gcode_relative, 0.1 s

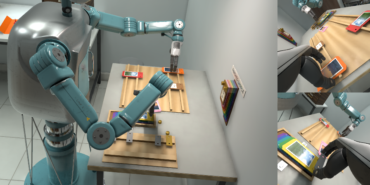R 447 -105 72, 0 1 -100, -2 100 1, 55, tips 15 12 125, 21 82 126, 4 82 126. L 560 348 40, 0 0 -100, -1 100 0, 65, tips 15 -6 124, 21 -87 126, 4 -87 125. Base. Camera 390 -1080 808, 0 83 -56, 100 5 7

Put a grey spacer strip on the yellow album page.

T1 G91 G1 X0.4 Y0.5 Z-2.1 A0.0 B0.0 C0.0 S40.1
T2 G91 G1 X0.0 Y0.0 Z0.0 A0.0 B0.0 C0.0 S65.8
